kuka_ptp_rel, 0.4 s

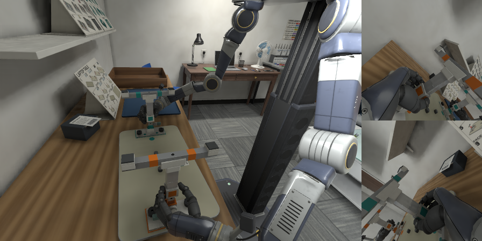R joints 27 21 4 36 92 -84 -33, 506 -175 911, 0 100 0, 100 0 -1, 33, tips 15 22 124, 21 70 126, 4 70 125, -12 68 122, -28 70 109. L joints 60 26 -48 36 120 -78 -35, 492 242 912, 9 -100 -1, -100 -9 0, 34, tips 15 -23 124, 21 -71 126, 4 -71 126, -12 -70 122, -27 -74 109. Torso joints 709. Base. Camera 566 520 1298, -26 -82 -51, -96 27 5

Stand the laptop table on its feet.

R: PTP_REL {A1 0.00, A2 0.03, A3 0.00, A4 -0.06, A5 0.00, A6 0.00, A7 -0.02}
R: GRIP(15.3)
R: SET_thumb({thumb_x 1.5, thumb_y 18.5, thumb_z -5.3})
R: SET_index({index_x -0.6, index_y -8.7, index_z -2.7})
R: SET_middle({middle_x 0.0, middle_y -3.4, middle_z -1.6})
R: SET_ring({ring_x 0.0, ring_y -2.1, ring_z 0.0})
R: SET_little({little_x 0.0, little_y -1.9, little_z 0.0})
L: PTP_REL {A1 -0.04, A2 0.02, A3 0.01, A4 -0.05, A5 0.03, A6 0.01, A7 -0.02}
L: GRIP(15.9)
L: SET_thumb({thumb_x 2.0, thumb_y -15.7, thumb_z -4.3})
L: SET_index({index_x 0.1, index_y 11.4, index_z -2.9})
L: SET_middle({middle_x 0.9, middle_y 5.2, middle_z -1.2})
L: SET_ring({ring_x -0.4, ring_y 2.1, ring_z -0.5})
L: SET_little({little_x 0.0, little_y 5.5, little_z 0.0})
